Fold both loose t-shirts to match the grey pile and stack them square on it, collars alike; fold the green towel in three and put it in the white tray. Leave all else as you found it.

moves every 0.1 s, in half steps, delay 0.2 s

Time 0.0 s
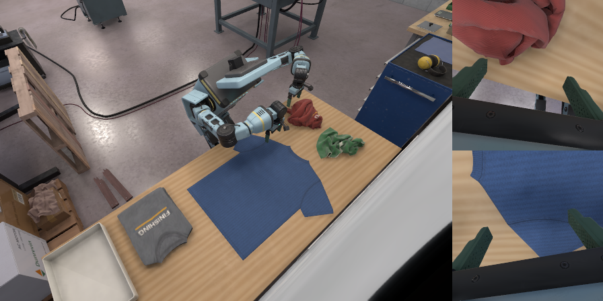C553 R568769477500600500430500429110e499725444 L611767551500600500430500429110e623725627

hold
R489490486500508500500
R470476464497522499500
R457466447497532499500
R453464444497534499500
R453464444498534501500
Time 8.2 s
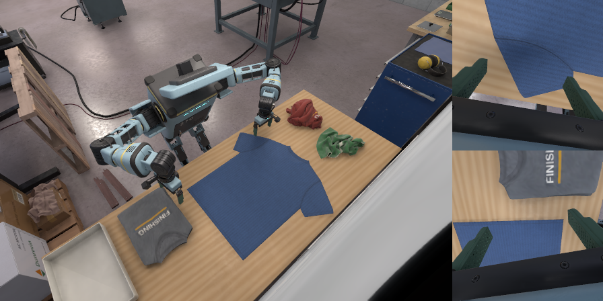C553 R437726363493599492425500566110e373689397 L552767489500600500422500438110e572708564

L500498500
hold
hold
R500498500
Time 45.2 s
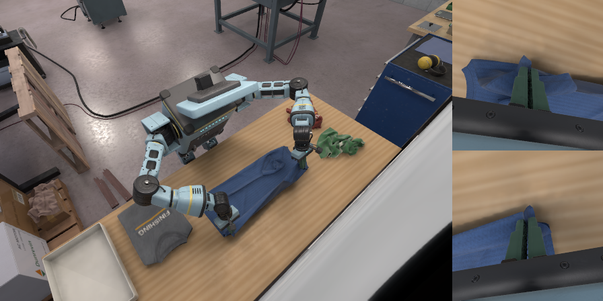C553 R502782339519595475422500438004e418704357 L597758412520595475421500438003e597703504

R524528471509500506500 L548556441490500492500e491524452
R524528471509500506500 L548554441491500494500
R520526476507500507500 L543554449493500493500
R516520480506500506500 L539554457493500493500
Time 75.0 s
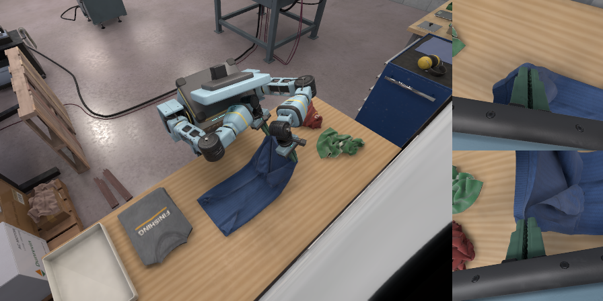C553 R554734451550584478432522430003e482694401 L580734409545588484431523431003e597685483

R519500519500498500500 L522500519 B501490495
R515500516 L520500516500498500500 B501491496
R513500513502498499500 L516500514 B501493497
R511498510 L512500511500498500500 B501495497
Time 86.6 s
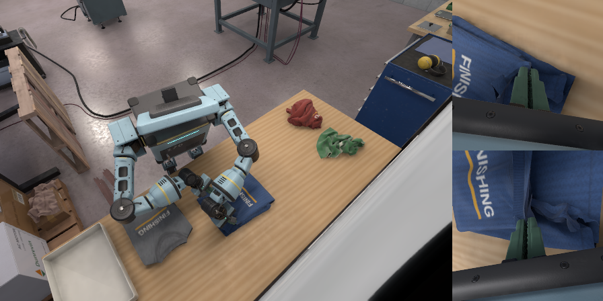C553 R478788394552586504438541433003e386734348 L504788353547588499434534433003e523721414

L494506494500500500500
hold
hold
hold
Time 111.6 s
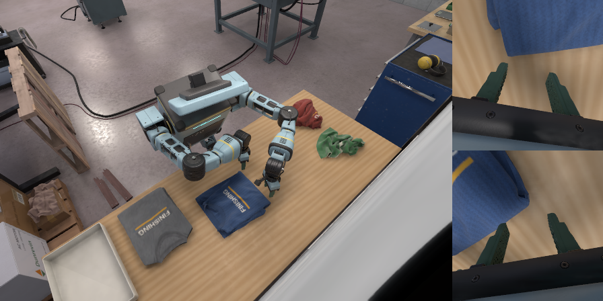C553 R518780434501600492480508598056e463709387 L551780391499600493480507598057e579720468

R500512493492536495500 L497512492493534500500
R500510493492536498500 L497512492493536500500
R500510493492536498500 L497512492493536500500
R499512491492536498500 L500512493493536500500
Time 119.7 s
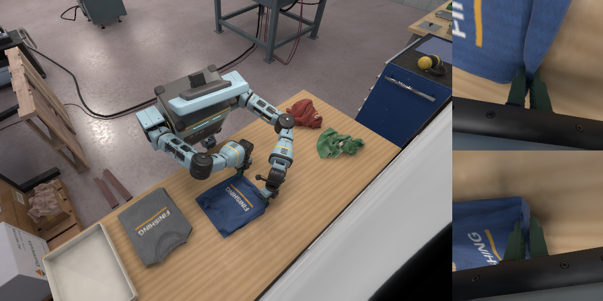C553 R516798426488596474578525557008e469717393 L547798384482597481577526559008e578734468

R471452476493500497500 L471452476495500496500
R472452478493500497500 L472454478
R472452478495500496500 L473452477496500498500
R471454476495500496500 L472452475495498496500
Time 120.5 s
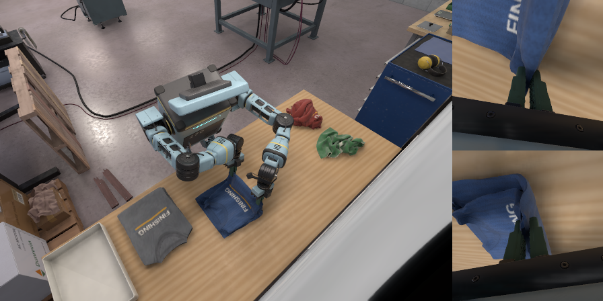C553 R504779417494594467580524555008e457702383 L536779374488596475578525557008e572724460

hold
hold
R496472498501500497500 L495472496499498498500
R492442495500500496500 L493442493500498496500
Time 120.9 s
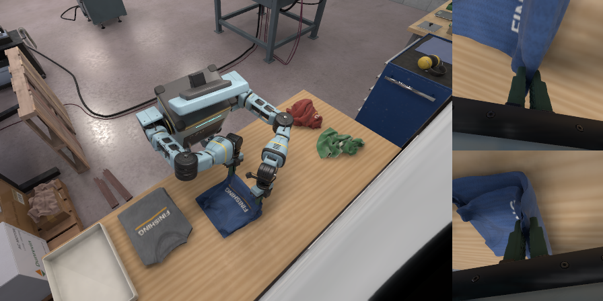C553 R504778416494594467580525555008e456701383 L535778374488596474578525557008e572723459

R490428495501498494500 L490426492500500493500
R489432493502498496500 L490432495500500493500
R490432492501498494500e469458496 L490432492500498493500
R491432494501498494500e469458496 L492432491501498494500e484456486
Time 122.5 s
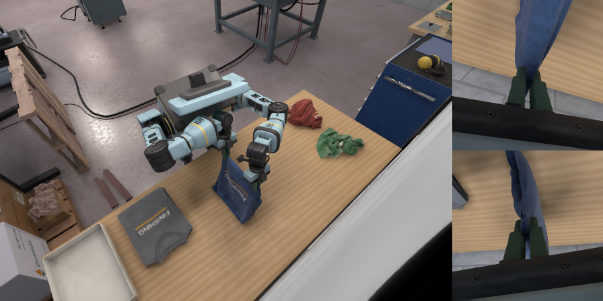C553 R498733412506595470580514558008e436679380 L529733370502597475579514559008e560698452

R499476503e500492500 L501474502499500498500e495504496
R499458503499500498500e500484500 L499454503e490502495
R501446502499500498500e499474503 L498442501497500499500e482490495
R500444500499500498500e495466508 L498442501e478476499
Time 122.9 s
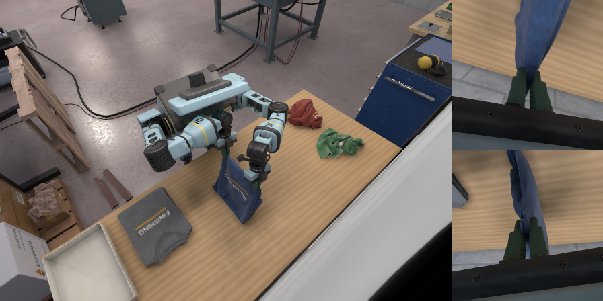C553 R498731412506595469580514558008e435678380 L529730370502597474579514559008e560698452

R498450501e492460510 L498448501499498498500e476466503
R498454501499500498500e490458514 L498452501e475464506
R498458501e490462514 L500460500e475466506
R500460500e491468515 L501462502e474470507
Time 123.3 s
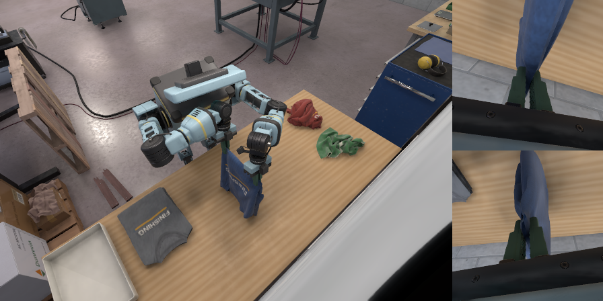C553 R498719413507595468580513558008e434671382 L529717370503596473579514559008e556693452

R500464500e489470516 L500464500e468470509
R500466500500500500500e487470520 L500468500e461468510
R502480499501500502500e485478521 L502486499503500501500e453476511
R502498496504500502500e491498513 L502508496504500502500e458494505
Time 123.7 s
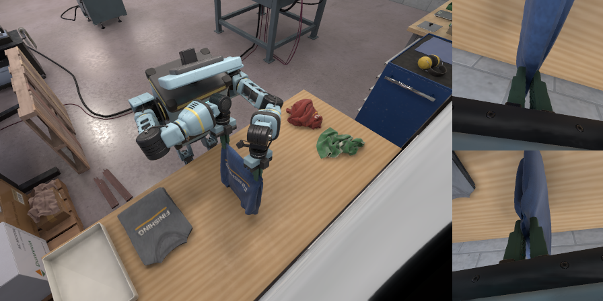C553 R497710413508594468580513558008e432663385 L529708370503596473579514559008e550686453

R502508496504500502500 L502518496e478506499
R501510497 Le498512497
hold
hold
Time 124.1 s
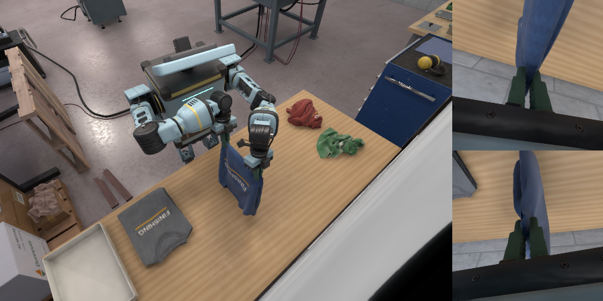C553 R498708412506595470580513558008e430661388 L529709370502597475579514560008e542684455

hold
hold
hold
hold
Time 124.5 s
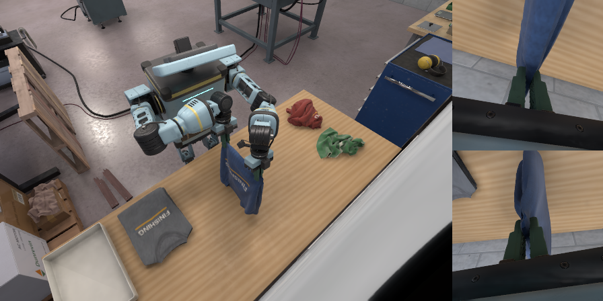C553 R498708412506595470580513558008e430661388 L529708370502597474579514560008e542684454

L500498500
hold
hold
hold
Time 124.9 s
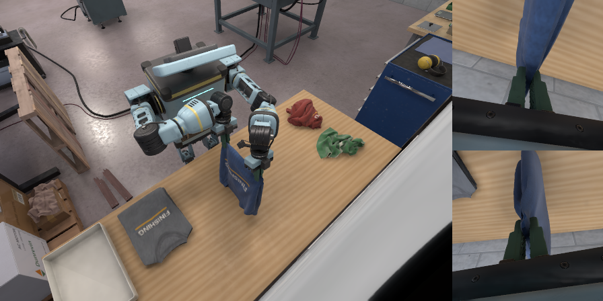C553 R498708412506595470580513558008e430661388 L529708370502597474579514560008e542684454

hold
hold
hold
hold
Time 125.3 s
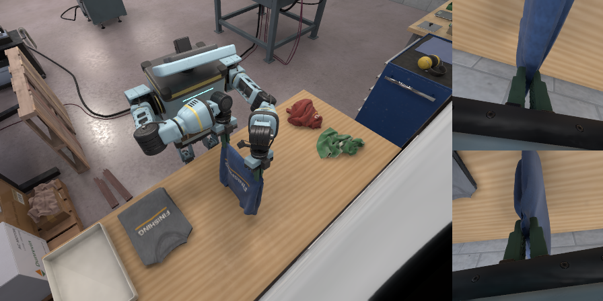C553 R498708412506595470580513558008e430661388 L529708370502597474579514560008e542684454

hold
hold
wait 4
R501496487499490503500e490490499 L514496503501490502500
R502494473499480503500e479482497 L528494506500480504500
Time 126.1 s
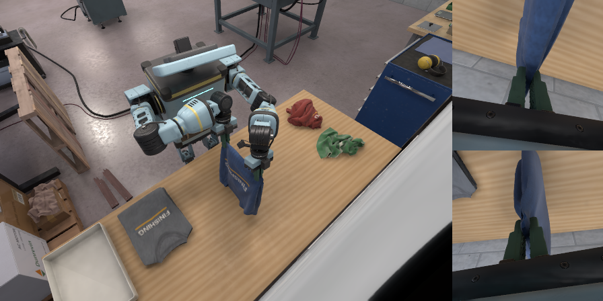C553 R498708412506595470580513558008e430661388 L529708370502597474579514560008e542684454

R500494467500474504500e475488494 L534494509499476506500
R501494468500474504500 L531496509499476506500
R501492468498474504500 L531490509500474504500
R501496468499474506500 L531494509500474504500
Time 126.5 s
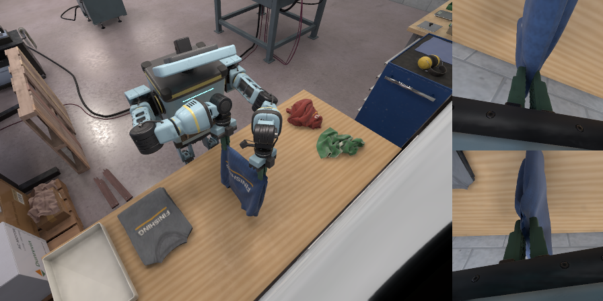C553 R498708408507595471572515568008e427659387 L534708371502597475571516568008e544684455

R500496469499474506500 L530494507500476504500
R500494467499474506500 L533494507499474506500
R500494467499474506500 L533494507499474506500
R501494468499476506500 L531496509499476506500
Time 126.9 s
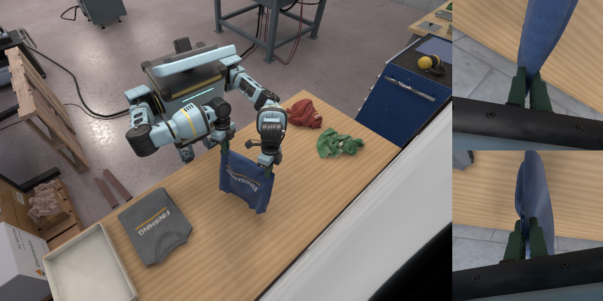C553 R498706401509595471557518580007e423661385 L540706372503597475557518580008e547683457

R506494468496476505500 L526496507498476504500
R511496465493478504500 L519498504495476503500
R513498464493478504500 L518498503493478504500
R513500464494478506500 L518498503492478505500
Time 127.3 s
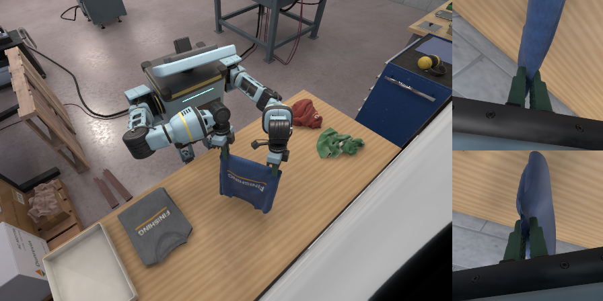C553 R498705394511595472541522589007e421662384 L547705374504597475540522589008e549683458

R514500463492478505500 L518498503492478505500
R514498463492478505500 L518498503493478504500
R513498464492480505500 L519498504493478504500
R511498462492480505500 L518498503492478505500
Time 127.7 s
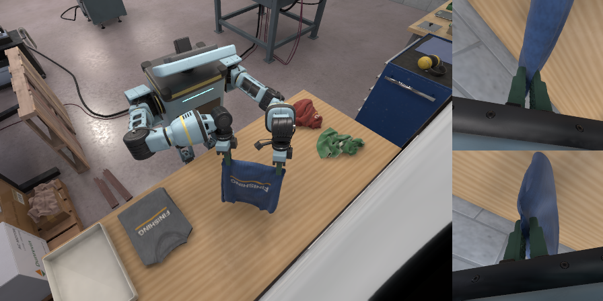C553 R501705386511594469525528593007e421663384 L551705374505595470524528593008e553686461

R513500464494478506500 L518500503493478507500
R513498464494478506500 L519498504494478506500
R511498462492478505500 L519498504493478504500
R513498464492478505500 L518500503493478504500
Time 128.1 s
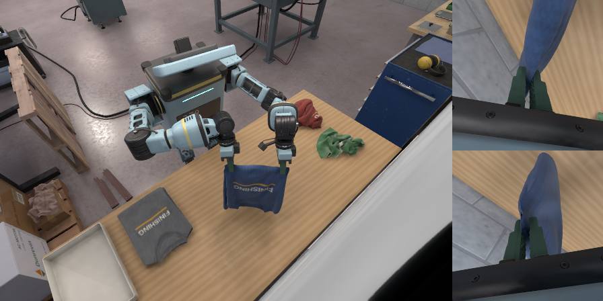C553 R504705378512593466509533594007e422664384 L555705375506594466508533594008e556688463

R515498464490478504500 L513500501492478503500
R518498465491478501500 L508500502491478501500
R518500465491478501500 L504498502490478499500
R516500466489478502500 L502498503492478498500
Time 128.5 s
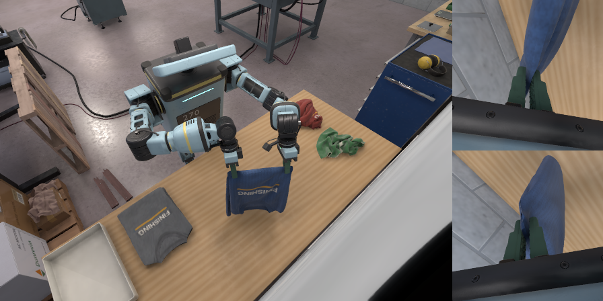C553 R507705370514592463493539592007e423664384 L559705375509592463492538592008e558690465

R516498466489480502500 L504500502493478500500e510504508
R518498465491480501500 L504500502493478500500
R518500465491478501500 L504500502490478499500
R518500465489478502500 L504500502490480499500
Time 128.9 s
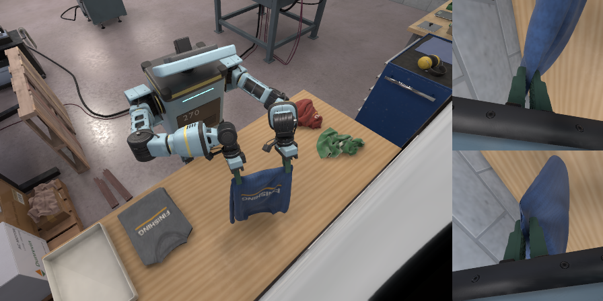C553 R510705362519589459478545587007e423665384 L559705376516590459477544587008e560692466

R516500466489478502500 L505500504493478500500
R517500468491478501500 L505498504493478500500
R519498467491478501500 L504498502493478500500
R517498468491480501500 L504500502493480500500
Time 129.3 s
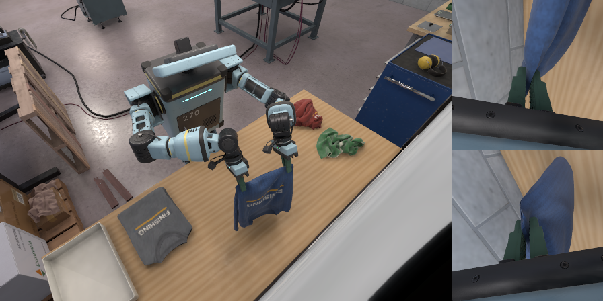C553 R514705354525587457464550579007e424667383 L560705376523587456464549579008e562693467

R512498481494488502500 L501500502494488499500
R503500493
hold
hold
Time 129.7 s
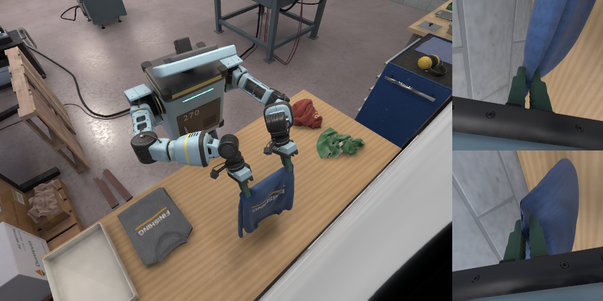C553 R517705348529585456454553571007e426668383 L561705377529585456454553571008e562695468

L500500500
hold
hold
B500498500
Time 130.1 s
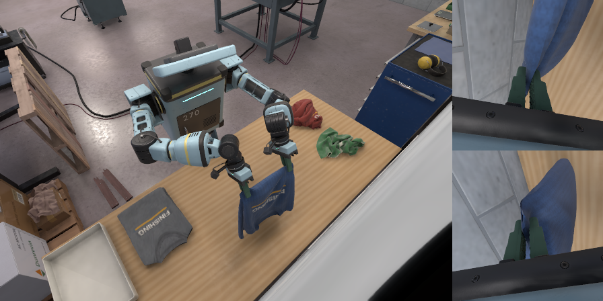C553 R517705348529585455454553571007e426668383 L561705377529585456454553571008e562695468

B499496500
B499493501
B498490501
B498487501
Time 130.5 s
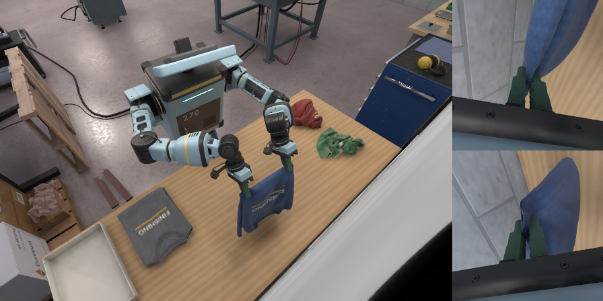C553 R517705348529585455454553571007e425668383 L561705377529585456454553571008e561695467

B497485502
B497482502
B497480502
B496477502
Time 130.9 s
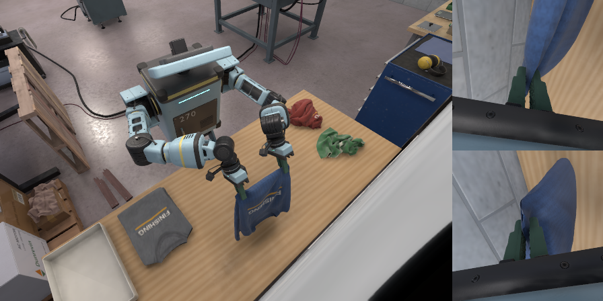C553 R512705346529585456454553571007e421668381 L556705375529585456454553571008e556695466

B495475503
B495473503
B495471503
B495469503
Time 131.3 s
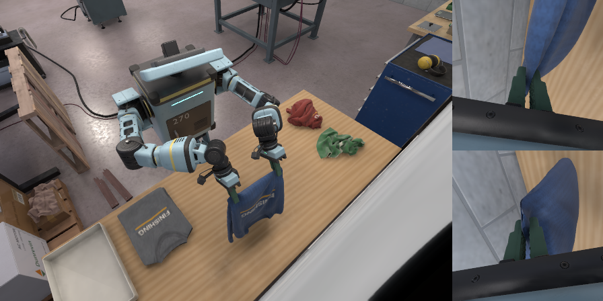C553 R504705343530585456453553570007e412668377 L548705372530585456453553571008e548695463

B495467504
B494466504
B494465504
B494463503
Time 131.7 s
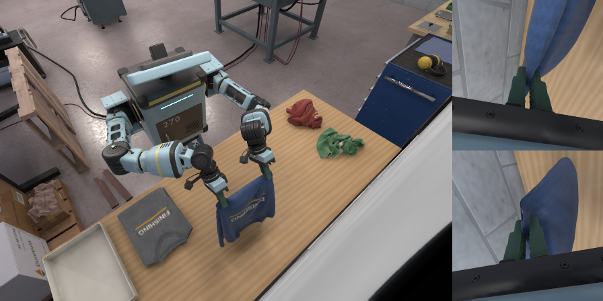C553 R494705338530585456452553570007e401668371 L537705367530585456453553570008e536695458

B493462504
R499500498500498500500 B493462504
B493461504
B493460504
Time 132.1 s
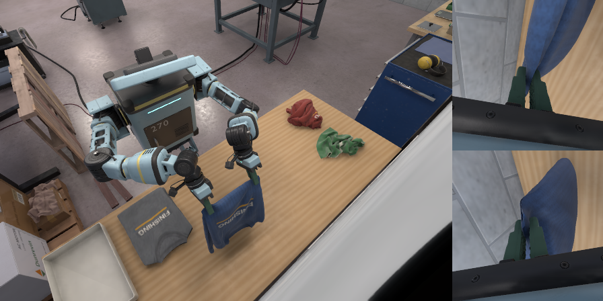C553 R481705332531585456452553569007e388668364 L524705362531585456452553570008e521695453

B493459505
B493459504
B493460504
B493460504
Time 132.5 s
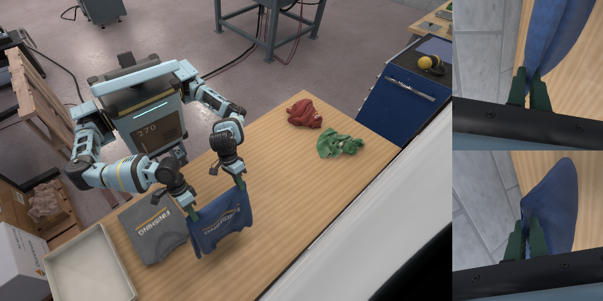C553 R467704325532585457450553568007e374668356 L510705356531585457451553569008e506695447

B494461504
B494461504
B493462504
B493463504
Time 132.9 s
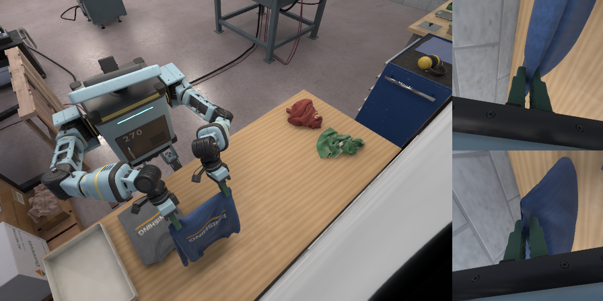C553 R453704319532585457450553568007e359668348 L495705350532585457450553569008e491695440

B494465504
B494466504
B494467504
B495468503
